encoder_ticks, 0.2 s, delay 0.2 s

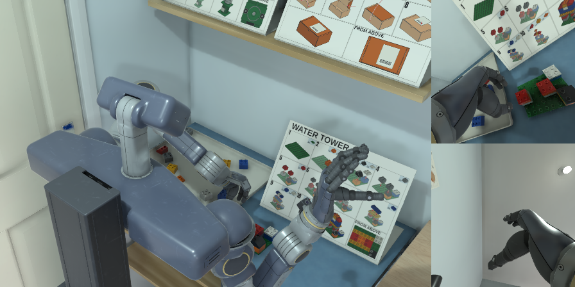R joints 23 19 24 144 33 -13 -50, 294 -416 530, 53 -74 42, -13 41 90, 96, tips 15 -12 123, 21 106 124, 4 106 125, -13 107 122, -28 104 102. L joints 20 97 -106 112 53 -80 105, 443 37 91, 0 0 -100, -100 -7 0, 40, tips 15 -19 124, 24 -74 125, 6 -75 125, -10 -41 66, -21 -40 59. Torso joints 545. Base. Camera -584 -744 1229, 62 53 -58, 65 -76 1
2308,2269,2319,3682,2424,1904,1480,96,15,-12,123,21,106,124,4,106,125,-13,107,122,-28,104,102,2276,3151,845,3325,2651,1142,3239,40,15,-19,124,24,-74,125,6,-75,125,-10,-41,66,-21,-40,59,545,0,0,2048

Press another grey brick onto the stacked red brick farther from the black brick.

2309,2265,2318,3683,2426,1908,1479,96,15,-12,123,21,106,124,4,106,125,-13,107,122,-28,104,102,2353,3168,865,3312,2713,1042,3358,41,15,-19,124,24,-74,125,6,-75,125,-10,-41,66,-22,-40,58,546,0,0,2048
